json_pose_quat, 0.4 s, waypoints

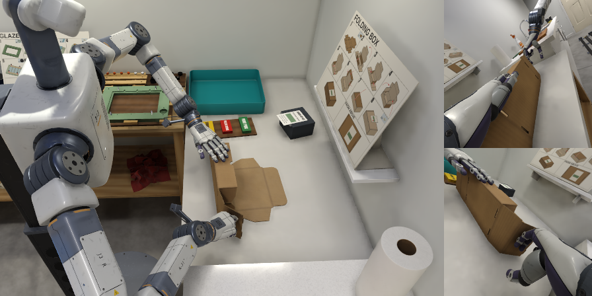R 427 -128 875, 9 26 -96, 85 49 21, 50, tips 15 14 125, 24 79 125, 6 78 125, -10 40 66, -21 39 59. L 422 186 887, 19 -37 -91, -40 82 -42, 31, tips 56 -104 74, 26 -145 94, 3 -155 99, -18 -146 95, -39 -123 85. Base. Camera 328 -779 1854, 11 72 -68, 99 -15 1
{"right": {"position": [0.427, -0.128, 0.875], "rotation": [0.027, -0.488, -0.862, -0.136], "gripper": 0.050, "thumb": [0.015, 0.014, 0.125], "index": [0.024, 0.079, 0.125], "middle": [0.006, 0.078, 0.125], "ring": [-0.010, 0.040, 0.066], "little": [-0.021, 0.039, 0.059]}, "left": {"position": [0.422, 0.186, 0.887], "rotation": [0.054, -0.219, 0.952, -0.206], "gripper": 0.031, "thumb": [0.056, -0.104, 0.074], "index": [0.026, -0.145, 0.094], "middle": [0.003, -0.155, 0.099], "ring": [-0.018, -0.146, 0.095], "little": [-0.039, -0.123, 0.085]}, "base": [0.000, 0.000, 0.000]}

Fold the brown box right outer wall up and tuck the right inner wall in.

{"right": {"position": [0.481, -0.098, 0.875], "rotation": [0.128, -0.482, -0.855, -0.146], "gripper": 0.051, "index": [0.024, 0.080, 0.125], "middle": [0.006, 0.079, 0.126], "ring": [-0.010, 0.040, 0.065]}, "left": {"position": [0.420, 0.190, 0.866], "rotation": [0.039, -0.226, 0.959, -0.168], "gripper": 0.017, "thumb": [0.057, -0.104, 0.075], "index": [0.022, -0.123, 0.114], "middle": [0.008, -0.142, 0.112], "ring": [-0.018, -0.142, 0.100], "little": [-0.040, -0.123, 0.085]}}
